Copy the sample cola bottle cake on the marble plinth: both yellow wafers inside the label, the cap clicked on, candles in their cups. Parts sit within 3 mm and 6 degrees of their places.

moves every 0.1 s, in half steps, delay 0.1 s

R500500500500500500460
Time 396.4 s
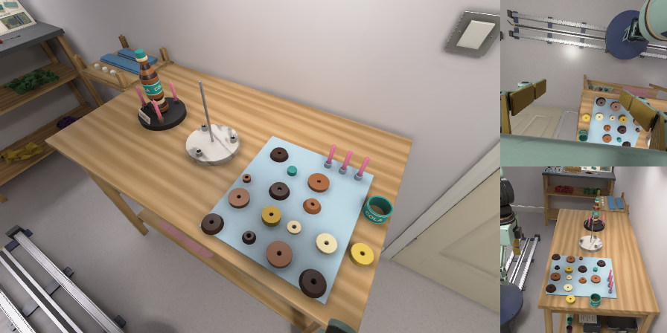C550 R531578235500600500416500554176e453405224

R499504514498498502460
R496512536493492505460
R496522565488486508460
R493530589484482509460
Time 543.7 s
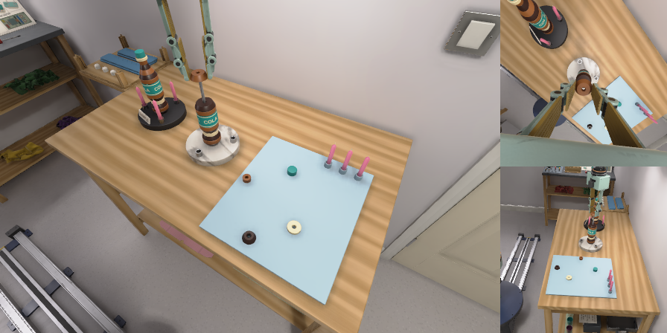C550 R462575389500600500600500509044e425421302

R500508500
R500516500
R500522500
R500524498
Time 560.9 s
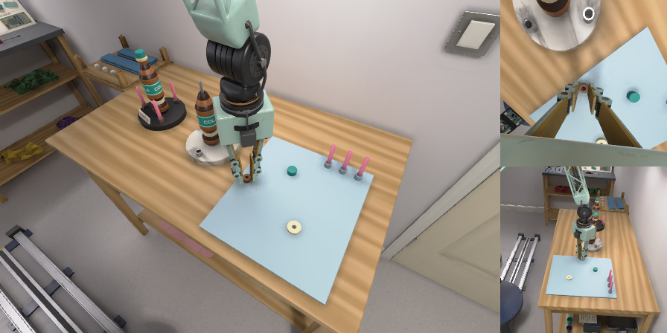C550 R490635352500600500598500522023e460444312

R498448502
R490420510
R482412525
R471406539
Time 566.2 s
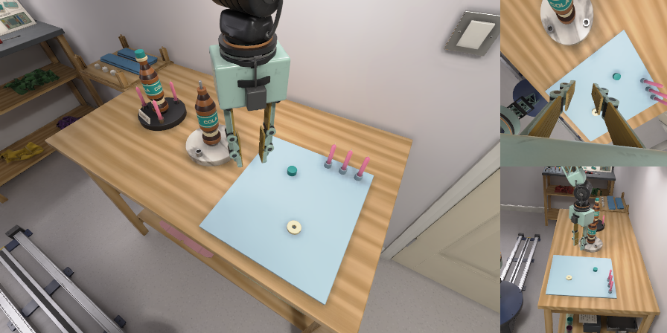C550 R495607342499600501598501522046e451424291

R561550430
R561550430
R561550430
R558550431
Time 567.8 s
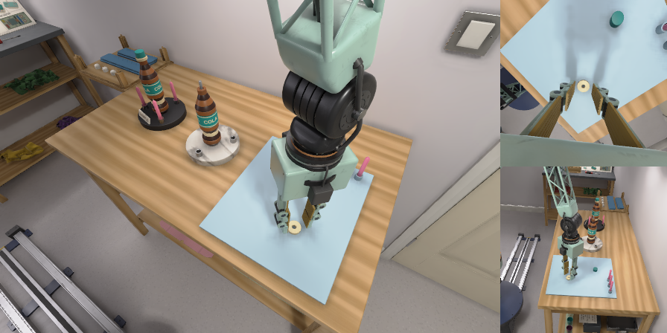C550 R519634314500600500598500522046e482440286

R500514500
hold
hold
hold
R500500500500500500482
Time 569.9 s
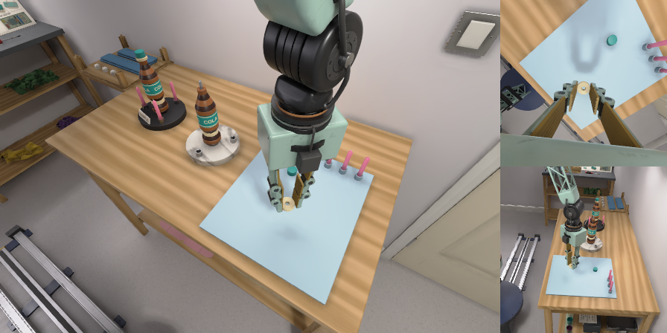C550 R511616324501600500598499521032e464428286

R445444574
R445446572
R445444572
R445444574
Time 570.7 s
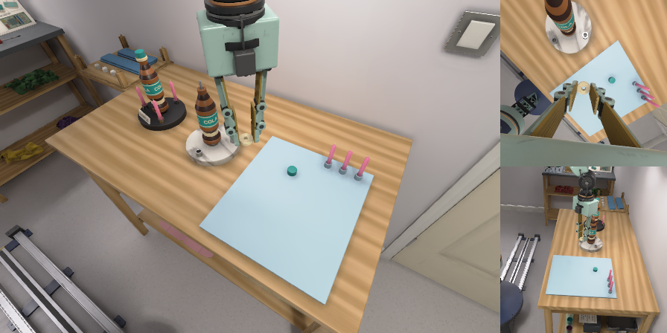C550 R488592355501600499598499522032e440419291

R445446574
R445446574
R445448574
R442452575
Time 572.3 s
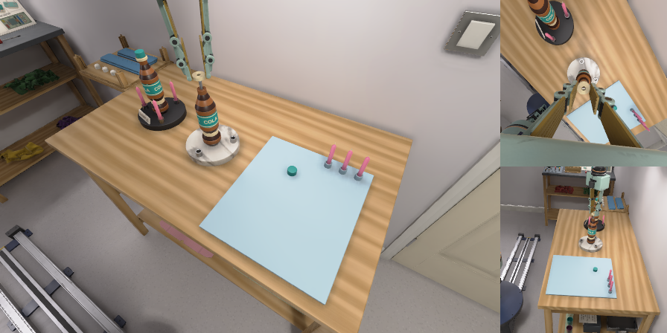C550 R462576389500600500598500522032e425421302

R500518500
R500518500
R500520500
R500518500
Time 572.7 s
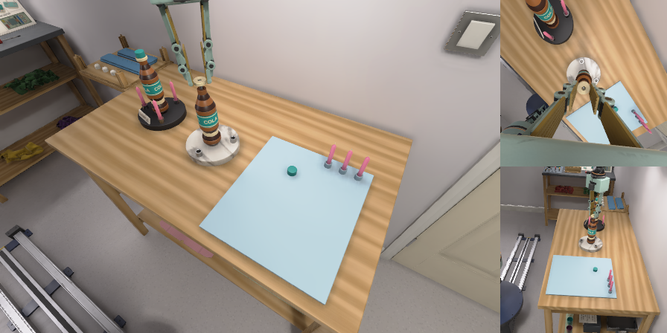C550 R462580389500600500598500522032e426422304

R500516500
R500510500
hold
hold
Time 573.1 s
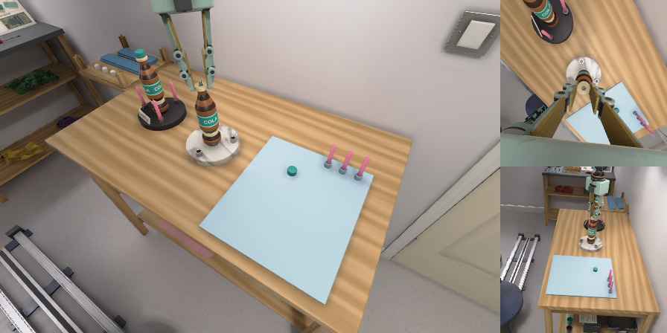C550 R462583389500600500598500522032e426423305

R500500500500500500513
hold
hold
hold
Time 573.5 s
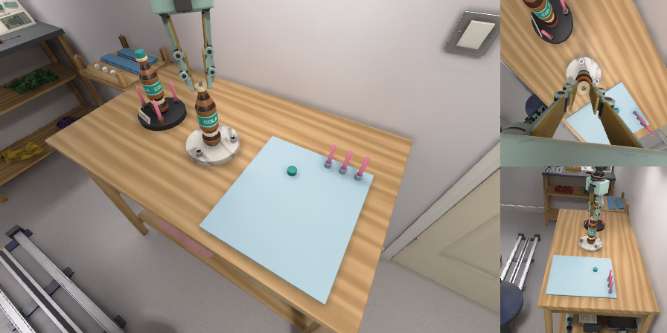C550 R461583389500600500598500522038e426423305

hold
hold
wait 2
R505490479
R512482457
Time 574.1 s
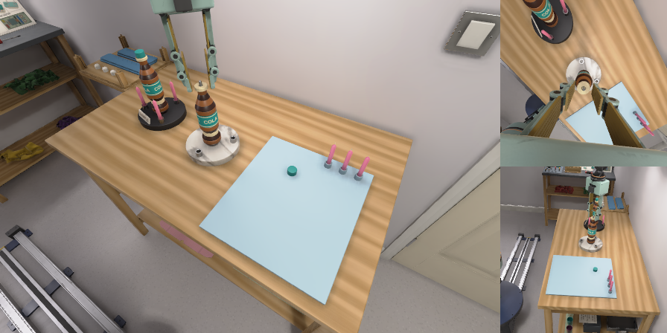C550 R462582388500600500598500522046e426422304

R525486442
R539504445
R557530453
R571550465
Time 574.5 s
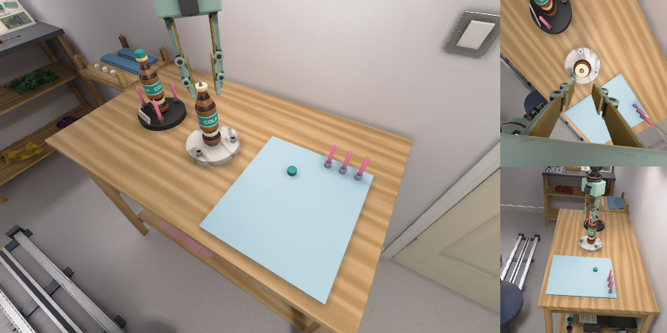C550 R470582377500600501598500522046e430419297

R582566471
R584566472
R583566469
R584568472
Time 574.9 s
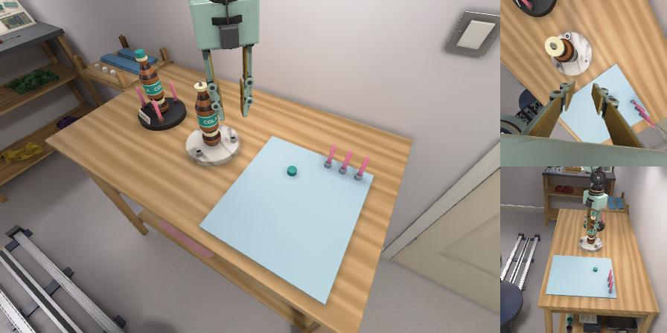C550 R485594371499600500598501522046e440425300

R584568472
R584566472
R584568472
R584566472
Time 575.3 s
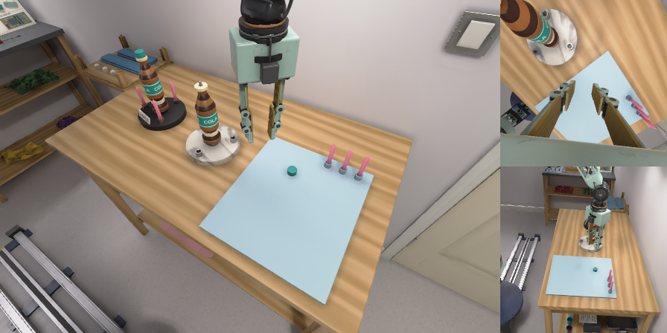C550 R504611364498600500598502522046e458436304

R582566471
R576562472
R562548479
R542534487
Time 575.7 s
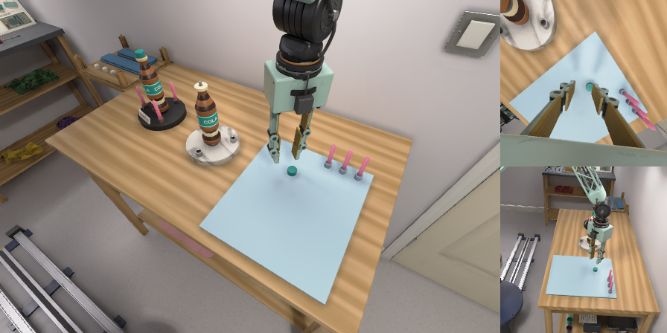C550 R520623359498600500598502522046e472446305

R520516492
hold
hold
R500500502
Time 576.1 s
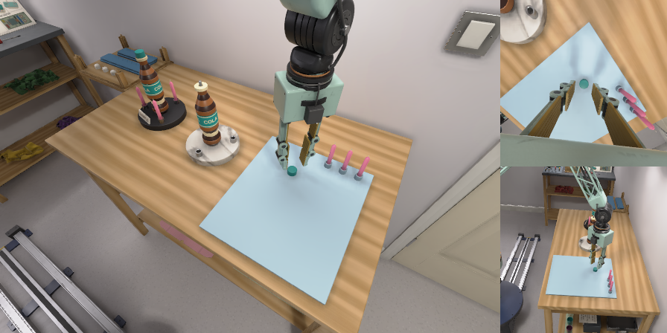C550 R523625358499600500598501522046e473447305

hold
R500500500
hold
hold
R500514500500500500493
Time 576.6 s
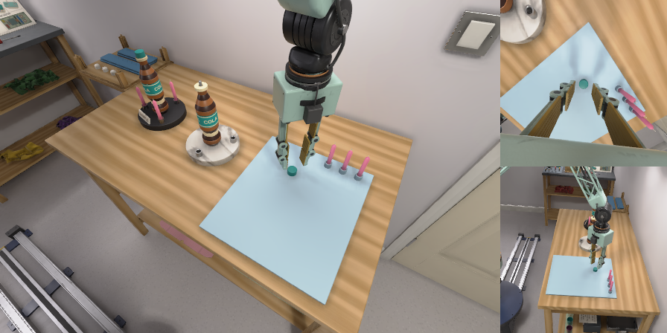C550 R523625358500600500598500522046e473447305

R500530500
R502540502
R500538502
R500528500
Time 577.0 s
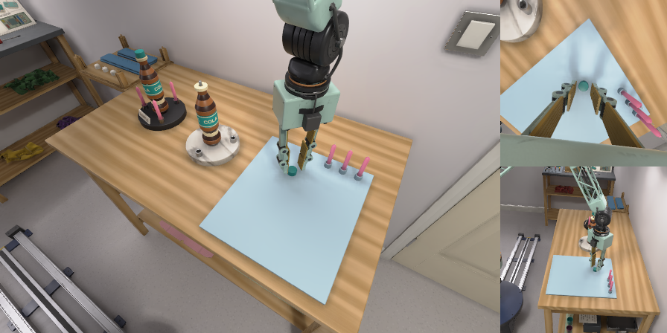C550 R523633358500600500598500522039e476452308

R500520500
hold
R500504500
hold
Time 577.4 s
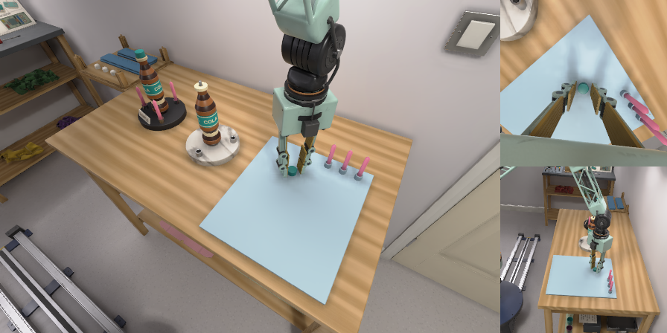C550 R523635358500600500598500522039e477454309

hold
R500500500500500500461
R500500500
hold
hold
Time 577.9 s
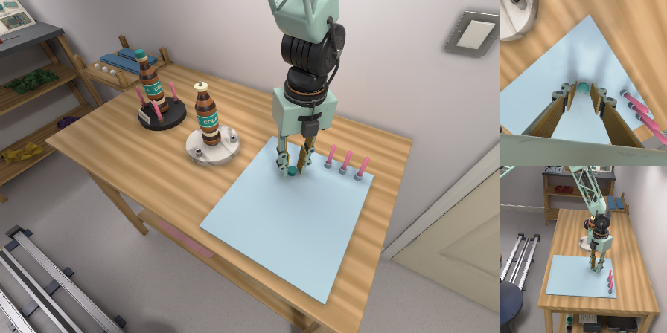C550 R523635358500600500598500522031e477454309

hold
hold
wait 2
R500478500
R498454502
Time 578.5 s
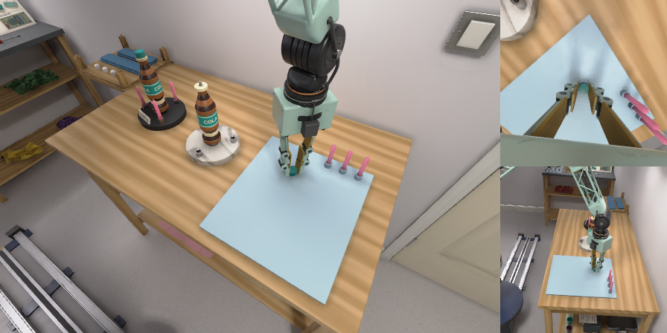C550 R523635358500600500598500522026e476453308

R487430505
R472422514
R452422524
R438426531
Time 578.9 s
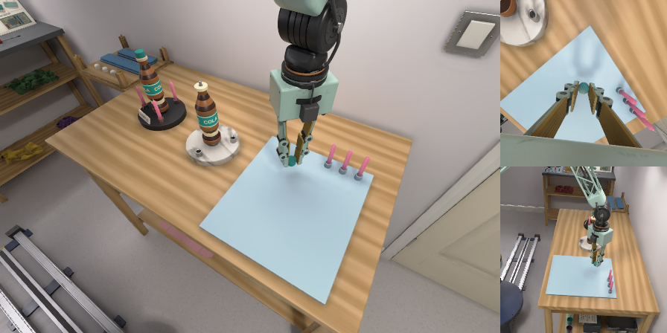C550 R520623359501600501598499522026e470445305

R430430538
R428428537
R429430535
R429430535
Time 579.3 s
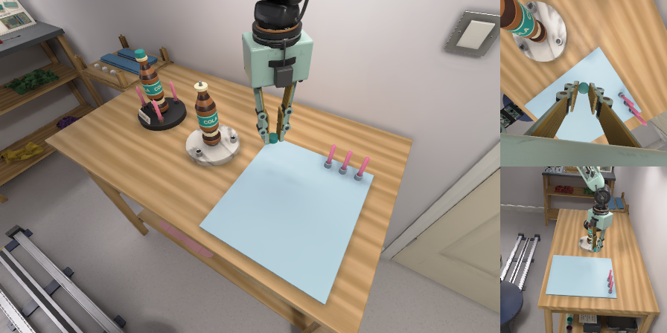C550 R504605367502600500598498522026e453433303

R428430537
R428430537
R430430538
R430430538
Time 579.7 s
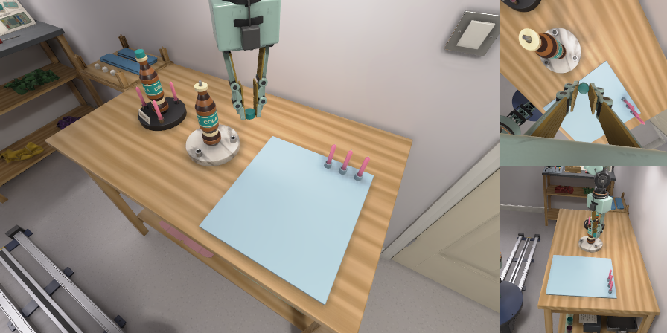C550 R489590375501600500598499522026e441425301

R428430537
R426436539
R421452540
R421472542
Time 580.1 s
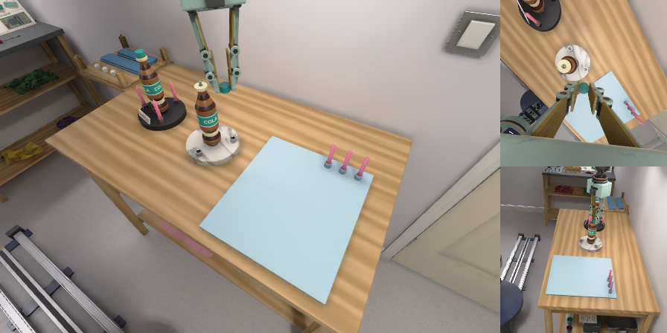C550 R476577382501600500598499522026e432421299

R435492535
R454504525
R477508511
hold
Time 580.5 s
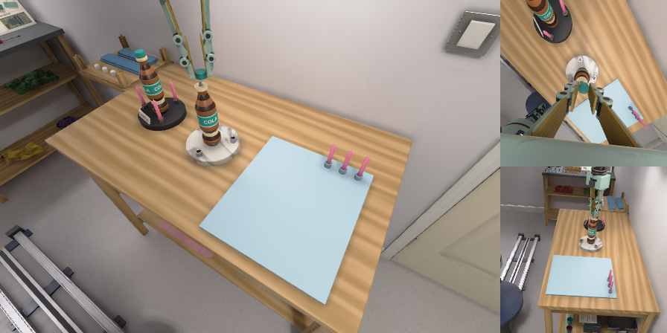C550 R462574389501600499598499522026e424420302

R500500500
hold
hold
hold
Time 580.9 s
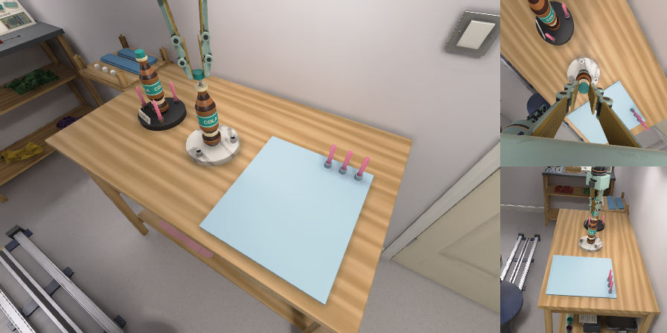C550 R461575389500600500598500522026e425420301

R500506500
R500514500
R500518498
R500516498
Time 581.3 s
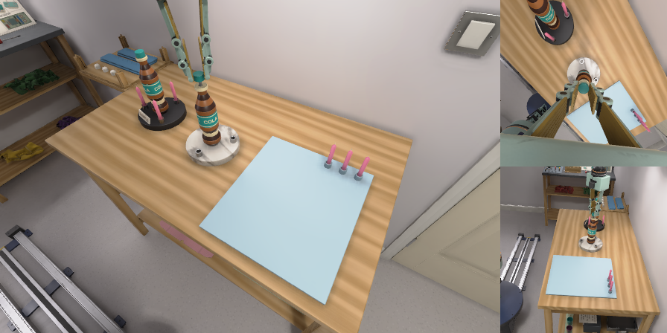C550 R461577389500600500598500522026e425421302

R500514500
R502512500
R500512500
R500508500
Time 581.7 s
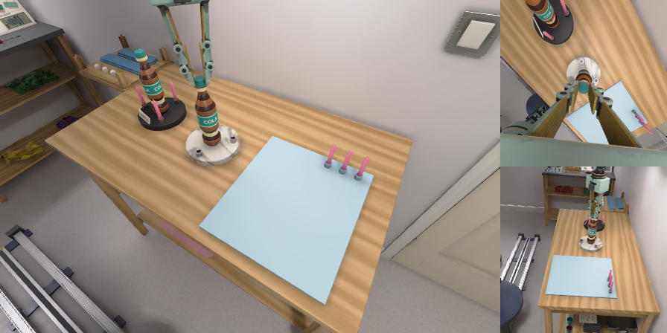C550 R462579389500600500598500522026e426422303

R500508500
R500512500
hold
hold
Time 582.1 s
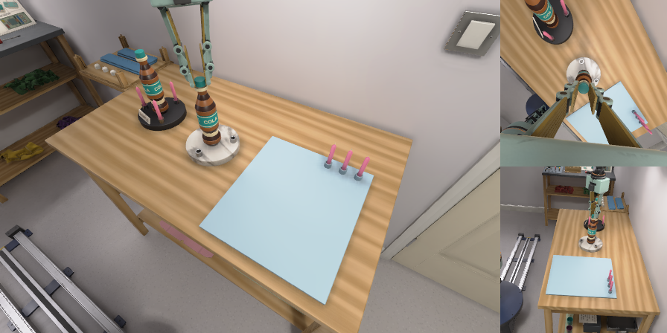C550 R462580389500600500598500522026e426422304

R500502500
R500496500
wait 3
R500500500
hold
